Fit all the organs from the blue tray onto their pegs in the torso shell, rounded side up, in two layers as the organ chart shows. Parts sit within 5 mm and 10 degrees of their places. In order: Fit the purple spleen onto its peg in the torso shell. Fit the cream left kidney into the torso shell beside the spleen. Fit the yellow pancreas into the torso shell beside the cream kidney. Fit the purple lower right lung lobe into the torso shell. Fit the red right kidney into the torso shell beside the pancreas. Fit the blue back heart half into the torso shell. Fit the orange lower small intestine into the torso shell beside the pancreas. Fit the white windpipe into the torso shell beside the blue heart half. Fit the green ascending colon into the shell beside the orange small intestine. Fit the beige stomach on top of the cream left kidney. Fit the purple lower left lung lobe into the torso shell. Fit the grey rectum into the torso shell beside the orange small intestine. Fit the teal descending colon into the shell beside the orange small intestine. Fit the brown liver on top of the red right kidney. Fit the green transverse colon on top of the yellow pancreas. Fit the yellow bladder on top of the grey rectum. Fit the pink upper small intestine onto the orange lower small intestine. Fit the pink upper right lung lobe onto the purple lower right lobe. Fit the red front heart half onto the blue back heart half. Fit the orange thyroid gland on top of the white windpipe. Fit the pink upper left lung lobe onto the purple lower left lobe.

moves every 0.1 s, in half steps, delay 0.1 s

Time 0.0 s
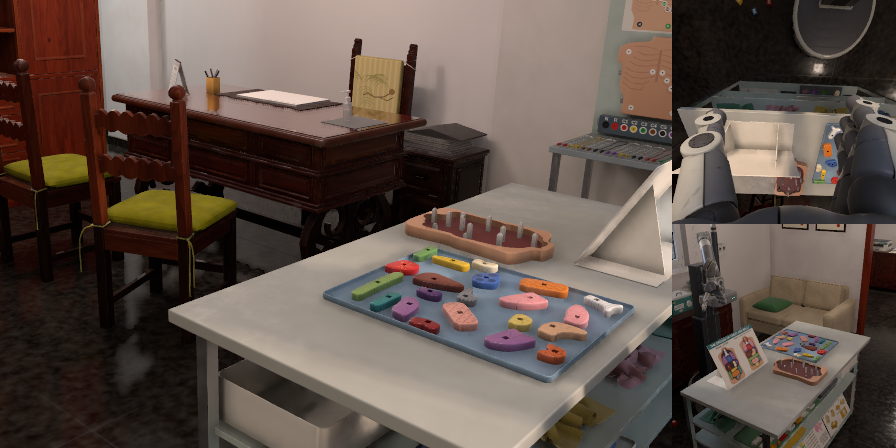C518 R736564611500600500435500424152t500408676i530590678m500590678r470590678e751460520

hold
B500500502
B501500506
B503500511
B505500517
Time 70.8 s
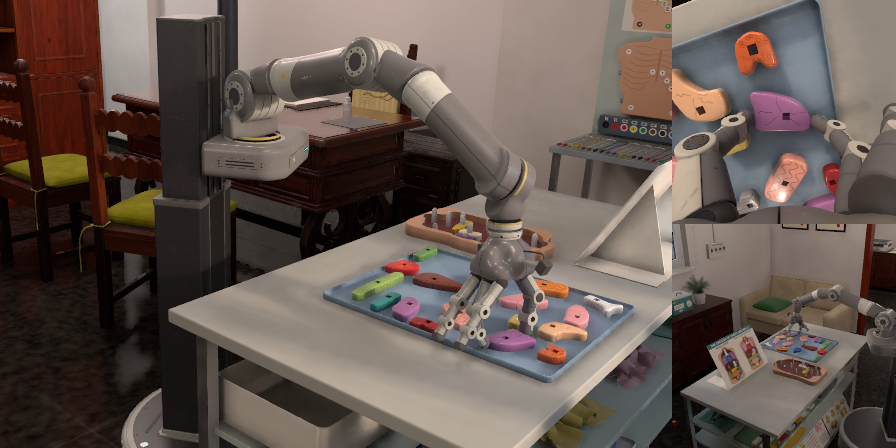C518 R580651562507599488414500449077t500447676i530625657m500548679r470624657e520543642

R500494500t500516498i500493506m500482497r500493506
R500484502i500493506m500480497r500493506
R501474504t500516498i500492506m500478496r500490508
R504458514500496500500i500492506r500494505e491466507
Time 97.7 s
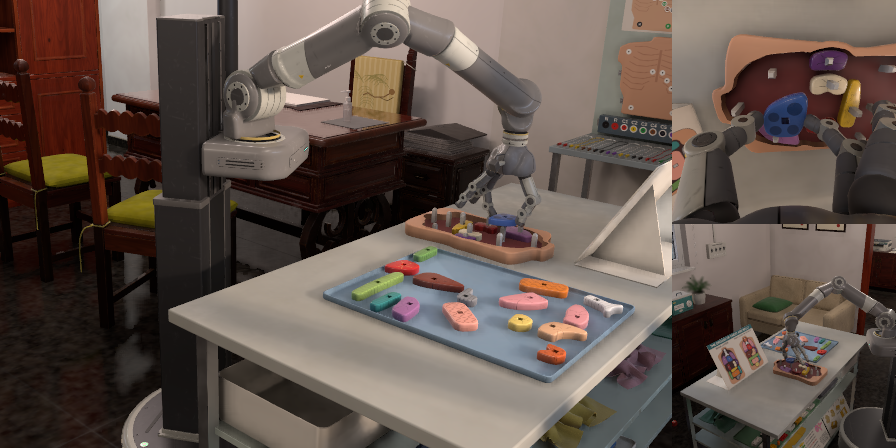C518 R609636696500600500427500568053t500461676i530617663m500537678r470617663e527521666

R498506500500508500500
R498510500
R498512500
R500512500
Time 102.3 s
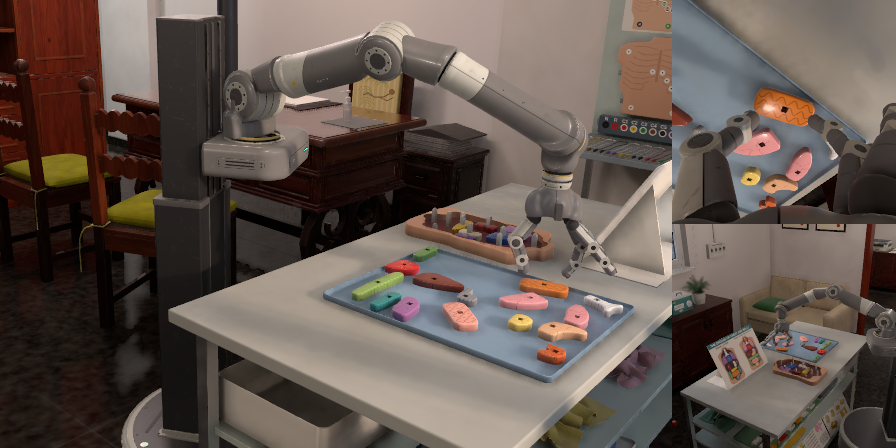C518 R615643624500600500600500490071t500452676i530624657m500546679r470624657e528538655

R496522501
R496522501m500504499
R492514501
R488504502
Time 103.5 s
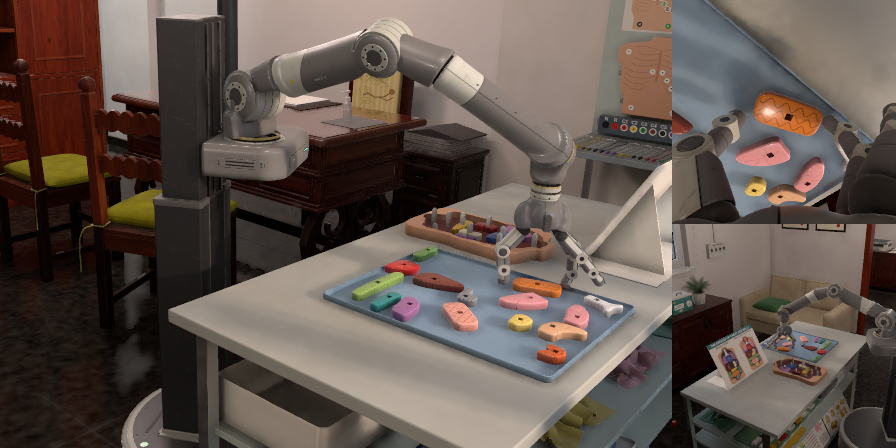C518 R610649624500600500600500491106t500435676i530624657m500565678r470624657e526536653

R504508499m500498500
hold
Rm500500499
Rm500501500
Rt500504500m500496500
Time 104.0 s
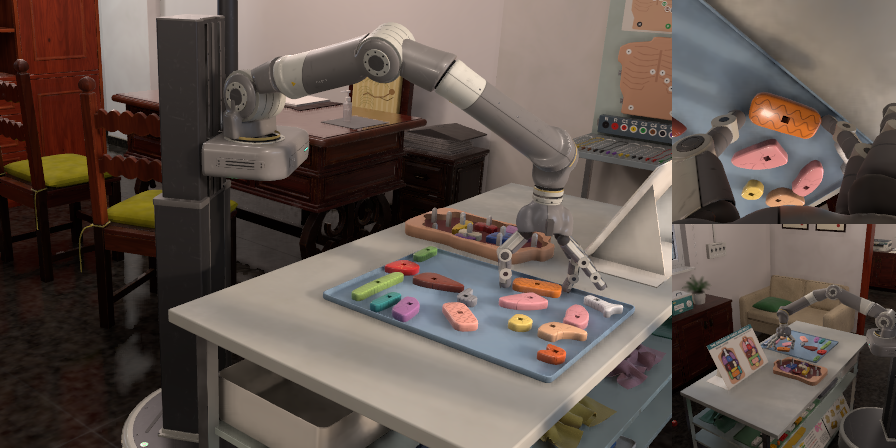C518 R611651624500600500600500491106t500434676i530624657m500563678r470624657e527538653

R500500500t500505500m500495500
R500502500
Rt500503500m500502500
R498498500t500501500m500496500
Rt500506500i500495504m500486500r500495504
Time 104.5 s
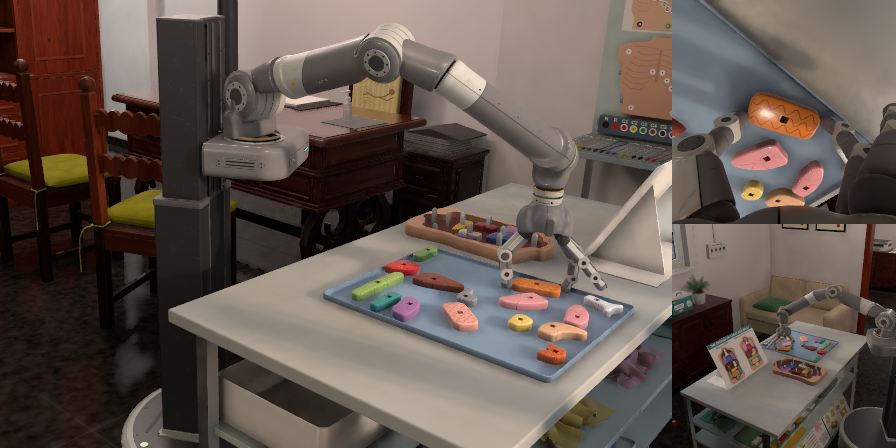C518 R611651624500600500600500491100t500438676i530624657m500561678r470624657e527538653

R500500500t500511500i500493506m500478499r500493506
R502498500t500514500i500492506m500478499r500492506
R500494500t500516499i500492506m500477498r500492506
R500484500i500492506r500492506
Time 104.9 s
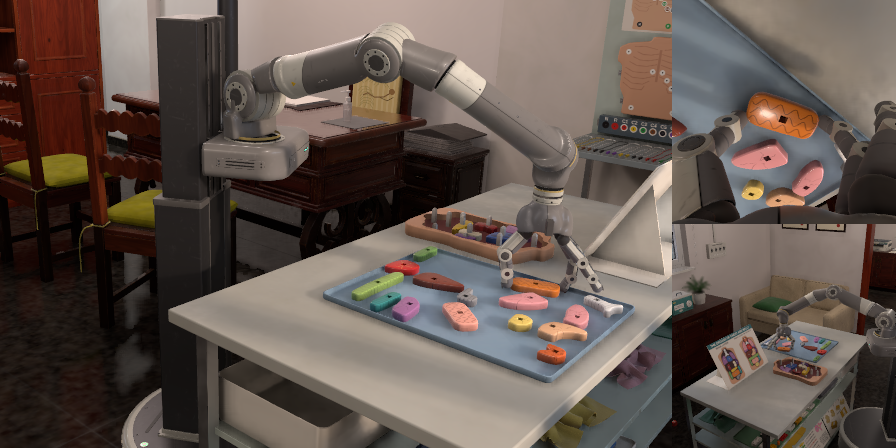C518 R611651624500600500600500491096t500438676i530617663m500557678r470617663e527538653

R499472504500498500500i500492505r500492505
R494454515500494500500i500492505r500492505e484466500
R488442534500488500500t500515500i500492505r500492505
R479442565500476500500i500492505r500492505
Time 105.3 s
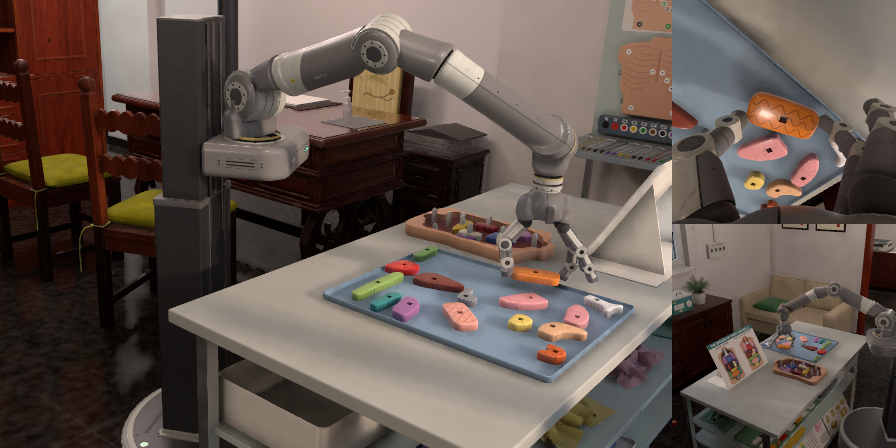C518 R610643627500600499600500494095t500439676i530607669m500558678r470607670e525534654

R471452597500466500500i500492504r500492505
R465472614500460502500t500516500i500491504r500493504
R461490618500456502500
R462500620500456502500
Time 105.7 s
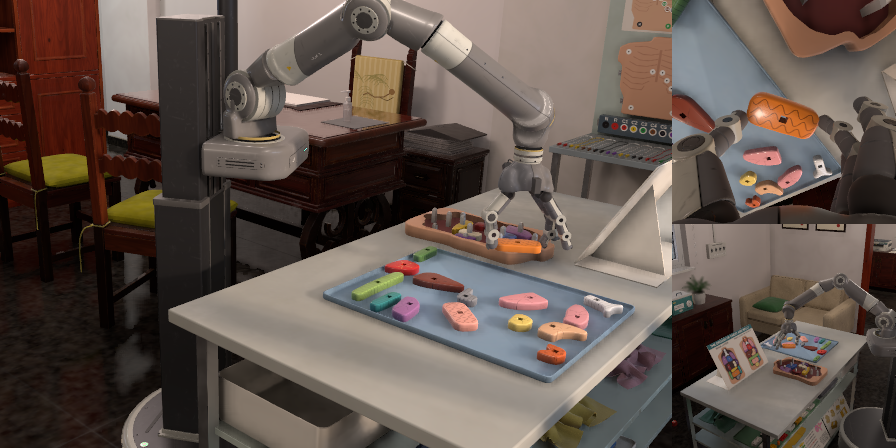C518 R603635648500600499598500521095t500439676i530597675m500557678r470598675e519517659

R462500620502456502500
R462498622502456502500e485468526
R462498620500456502500e490472528
R461500618500456502500
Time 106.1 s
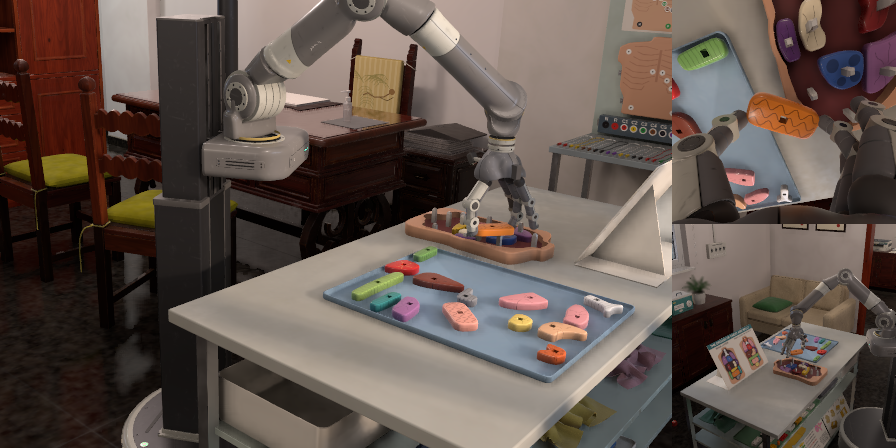C518 R595635674500600499585500553095t500439676i530595676m500557678r470597676e515508666

R462500620502458500500
R460500620502458500500
R461502618500456502500
R465504612500460502500
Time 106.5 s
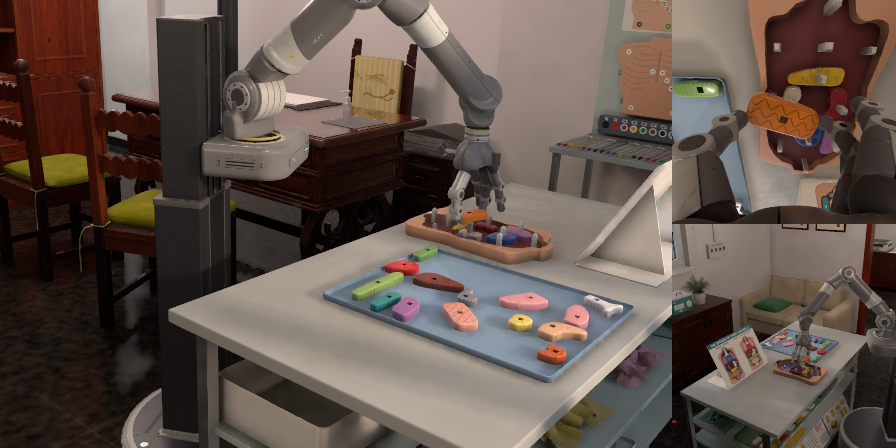C518 R586635701501600499563500578095t500439676i530595676m500557678r470597676e514502674

R467506601500464502500
R474504578500472500500
R483502555502480500500
R492502527502490500500
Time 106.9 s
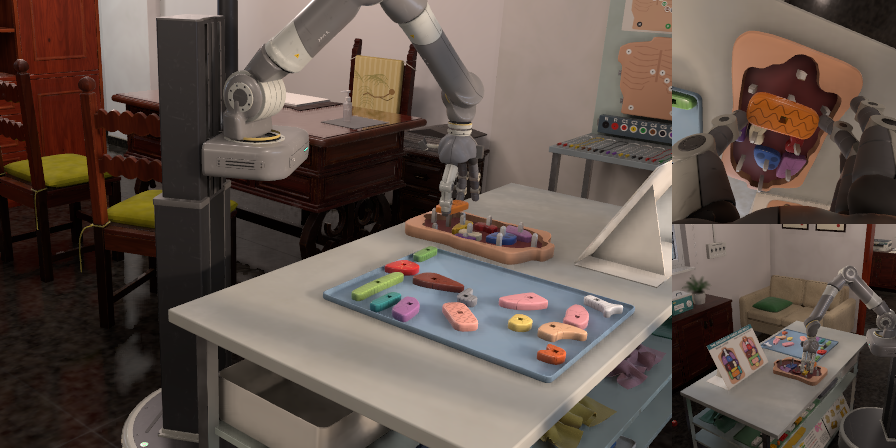C518 R580636721500600499542501591095t500439676i530595676m500557678r470597676e516501683

hold
hold
hold
Ri500505498r500506497
Ri500509496r500509495
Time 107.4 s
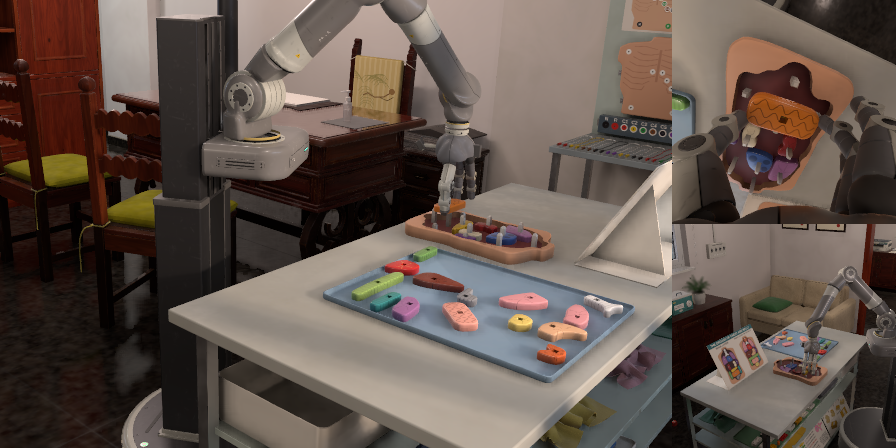C518 R579636723501600500539500592095t500439676i530595676m500557678r470597676e517501684

Ri500509496
Ri500508495r500508495
Ri500508495r500508495
Ri500508495r500508495
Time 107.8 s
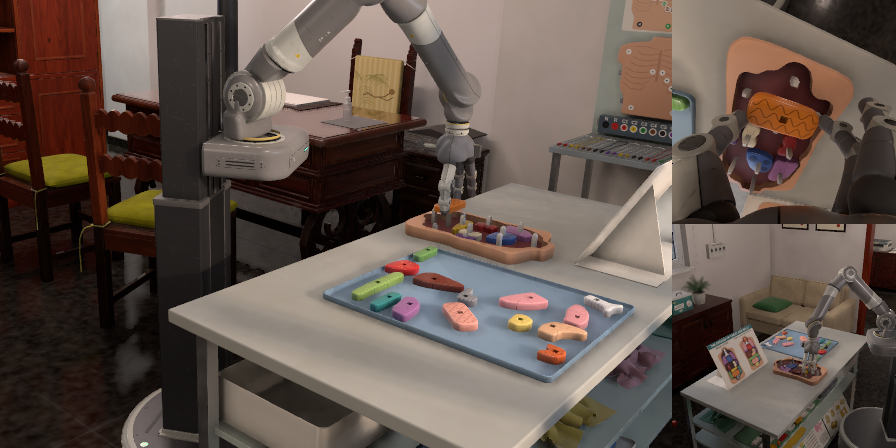C518 R579636722500600500539500592096t500438676i530604671m500557678r470606671e517501684

Ri500508495r500508494
Ri500508494r500508494
hold
hold
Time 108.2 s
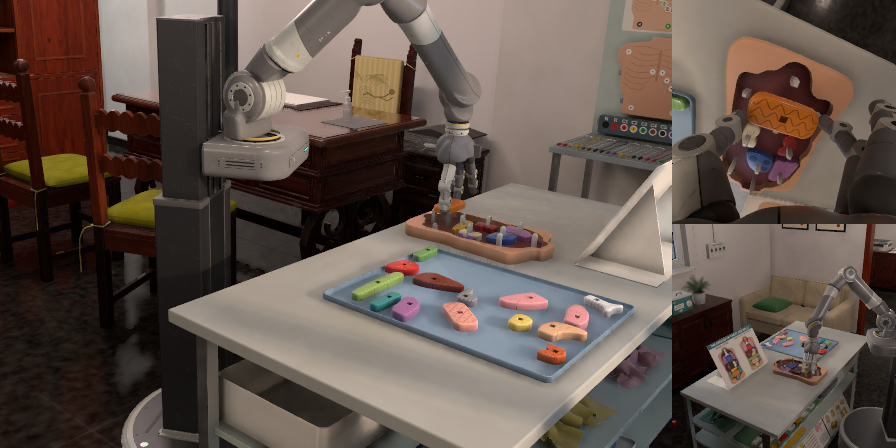C518 R579636722500600500539500592095t500438676i530614665m500557678r470616664e517501684

R500502502500498500500
R500508502
R500510502
R500512500
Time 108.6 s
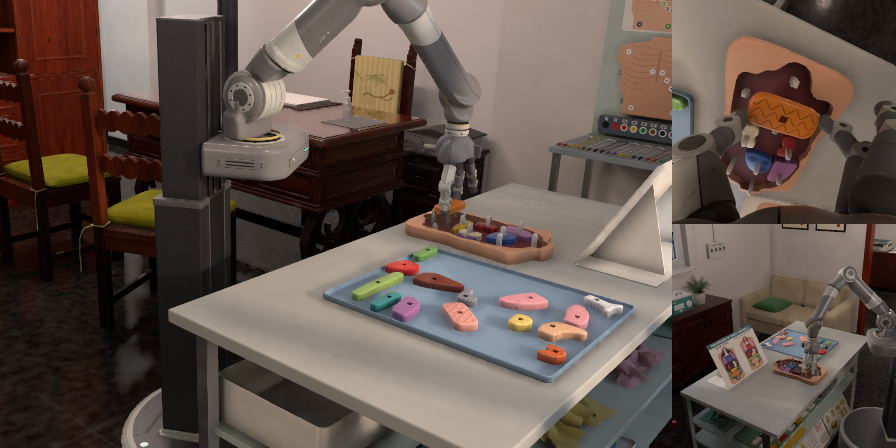C518 R579637723500600500539500592095t500438676i530617662m500557678r470619662e517501684

R500512500
R500512500e509510493
R500510500
R500512500
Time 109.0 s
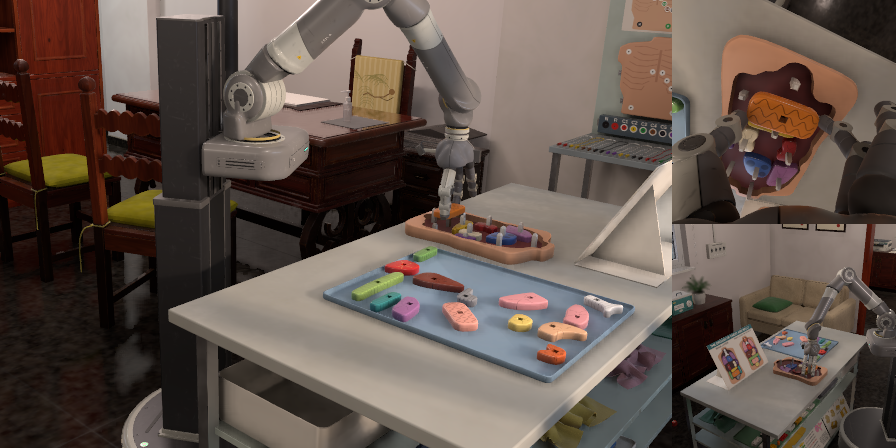C518 R579640723500600500539500592095t500438676i530618662m500557678r470619662e519503683

R500520500
R500526500
R500524500
R500520500
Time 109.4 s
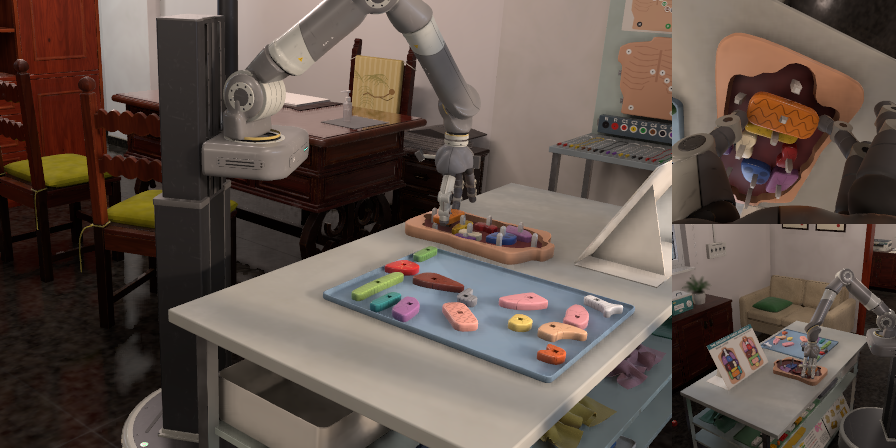C518 R579644723500600500539500592095t500438676i530618662m500557678r470619662e521505683

R500514500
R500510500
R500504500
hold
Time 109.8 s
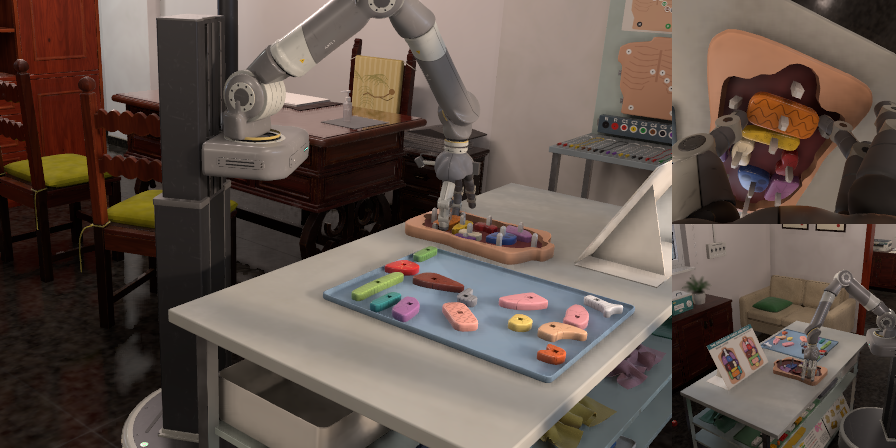C518 R579648723500600500539500592095t500438676i530618662m500557678r470619662e523507683

hold
R500500500t500508500i500502499m500489500r500503497
R500502500t500499500i500499500m500499500r500499500
R500500500t500498500i500499500m500501500r500499501
Rt500497500m500502500r500499501
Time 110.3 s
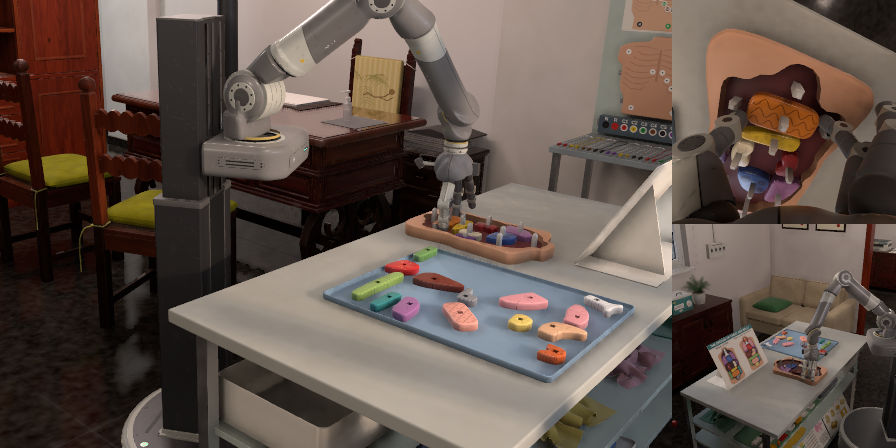C518 R579648723500600500539500592097t500438676i530618662m500558678r470620661e523507683

Rt500497500m500503500
Rt500497500m500503500
Rt500498500i500501500m500503500r500501499
Rt500499500i500503499r500503497
R500498500i500505497r500504496
R500488500t500501500i500505496r500504497
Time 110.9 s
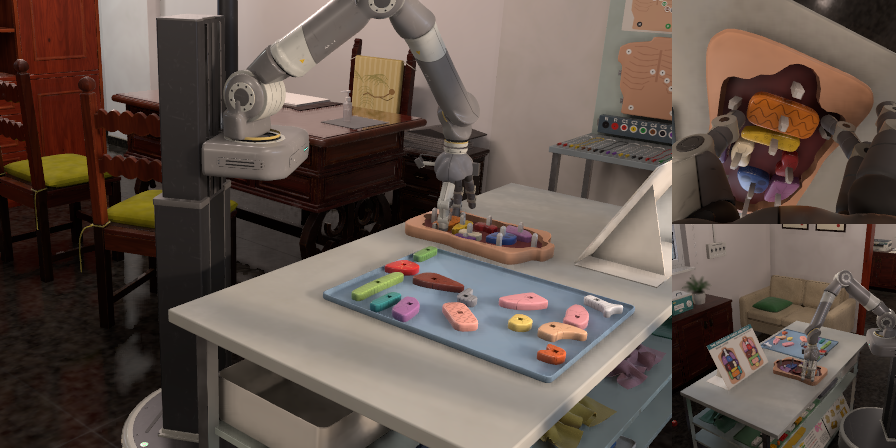C518 R579648723500600500539500592105t500434676i530620661m500563678r470620660e523507683

R500476500r500503498
R500460498r500502499
R503448490500508502500i500501499
R517448463501532504500
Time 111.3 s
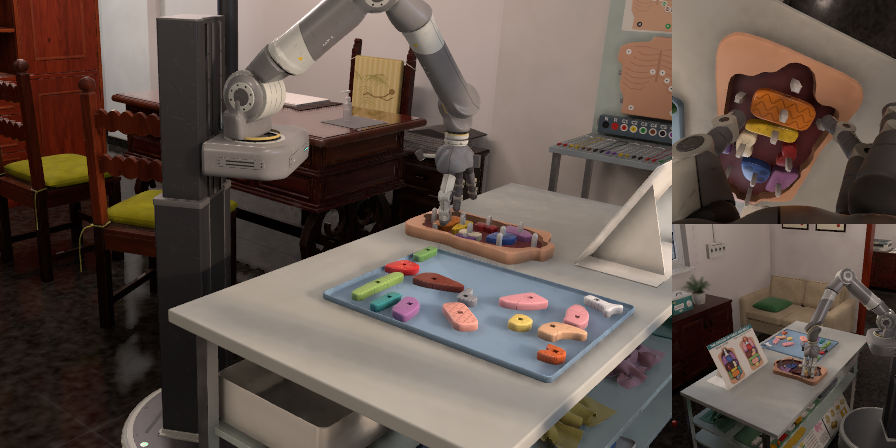C518 R579641722501600500539500592105t500435676i530624657m500563678r470625657e521504683

R532460437503554506500
R538480424505566505500
R536494425505566505500
R530500437505552505500
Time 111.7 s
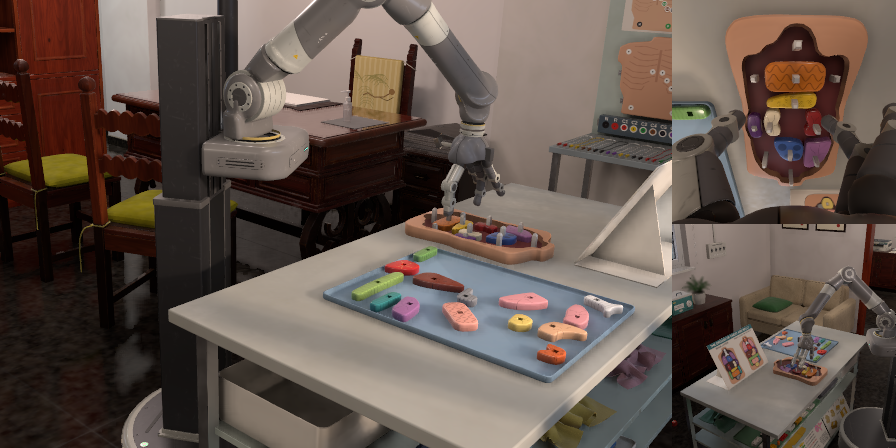C518 R585634711498600502568500573105t500435676i530624657m500563678r470625657e517502680

R522500457502536502500
R509502479500520500500
R501500494500506500500
R500500500
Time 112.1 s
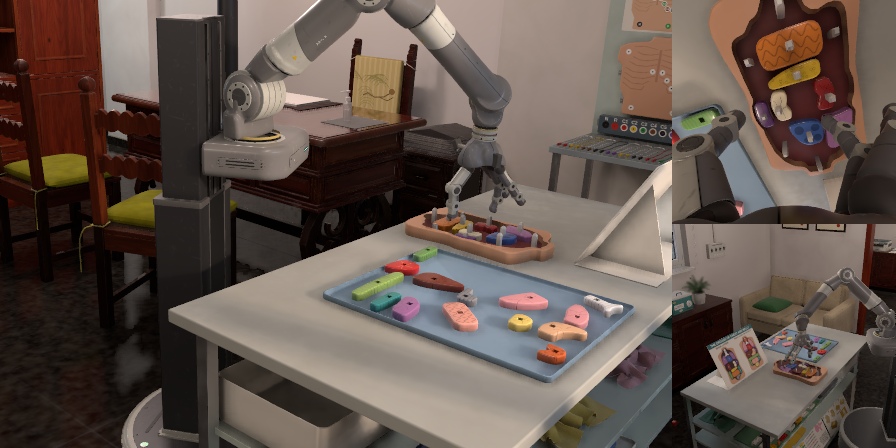C518 R590634701497600505587501549105t500435676i530624657m500563678r470625657e518504676

hold
R501500496500502500500t500504500m500496500
R511498476502522500500t500512500m500488500e498508486
R524496450504544501500m500488500e499512476
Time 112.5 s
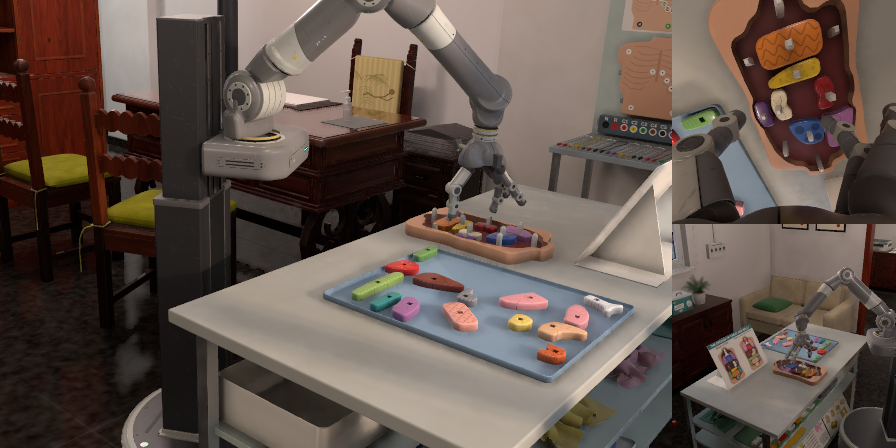C518 R590634701496600505587501549104t500435676i530624657m500562678r470625657e518504676

R538494422506566501500t500509500m500488500e500516472
R546492403508584501500t500505500m500488500
R549496397510590499500t500504500m500488500
R550498394510592497500t500506500m500488500
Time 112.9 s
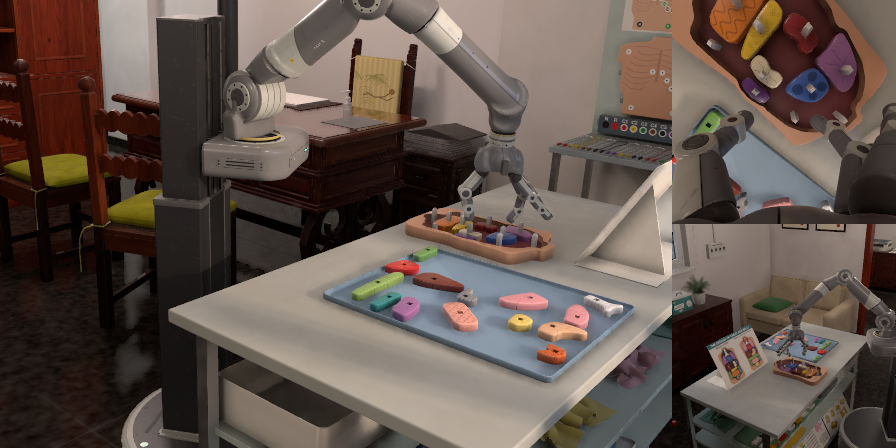C518 R599633683500599511600501494075t500447676i530624657m500545678r470625657e518508670

R549498397507592495500t500511500m500488500
R549498397507590495500t500512500m500488500
R549498397505590493500t500512500m500494500
R549500397505592491500t500512500m500495500
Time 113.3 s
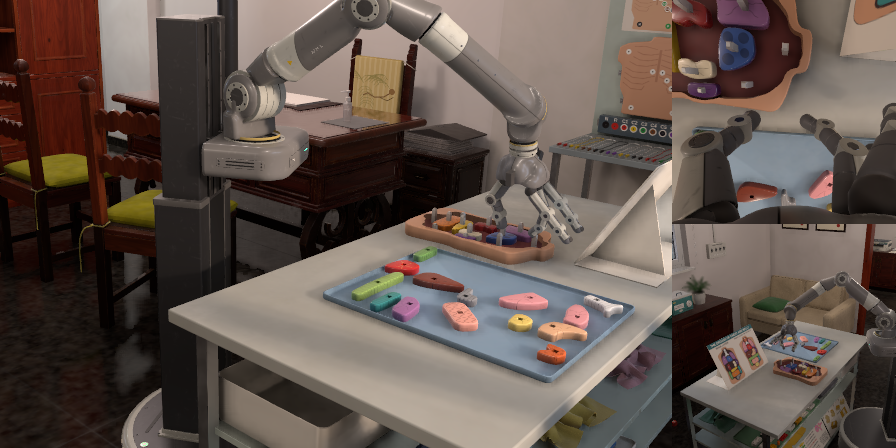C518 R610633660511598513572501431050t500457676i530624657m500531678r470625657e519512665

R549500401503592490500t500512500m500496500e511518492
R549500401501592490500t500504499i500500501m500493498
R549500401499592490500t500512496i500496504m500478493r500497503
R549504403496590488500t500503499i500501500m500497499r500500499
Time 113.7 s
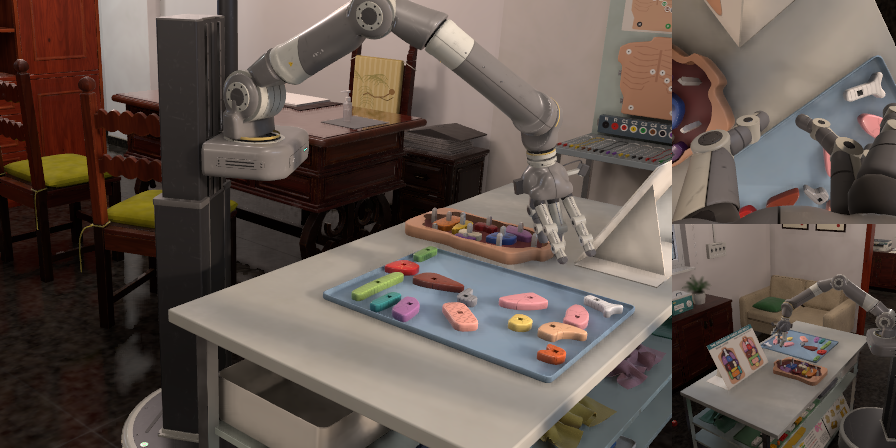C518 R621633637523597503509501400033t500468676i530624657m500524677r470625657e522518664

R552514404494588489500t500512497i500496503m500488496r500498502
R550528407495586491500t500499502i500502498m500511504r500502498
R545536417493576493500i500503497
R541538428493568493500t500496502i500503497
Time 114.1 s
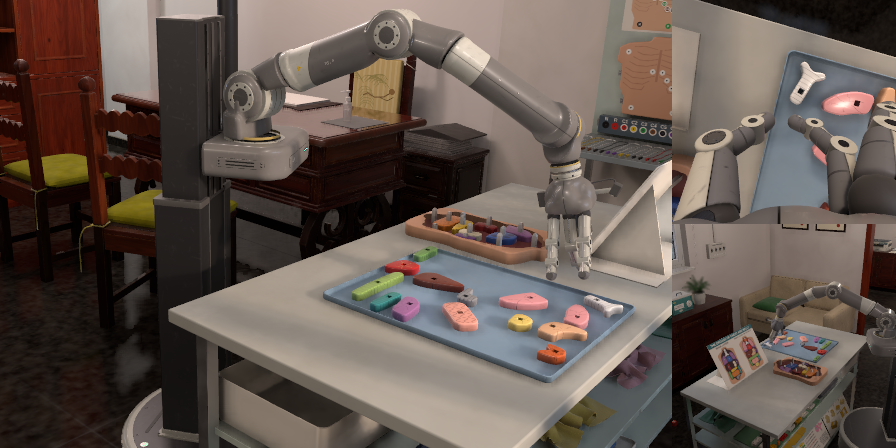C518 R631636618526596487452501412016t500476674i530619662m500515675r470624658e533530668

R533530443493554495500i500505496r500503497
R525524458494538497500
R515514478496522497500
hold
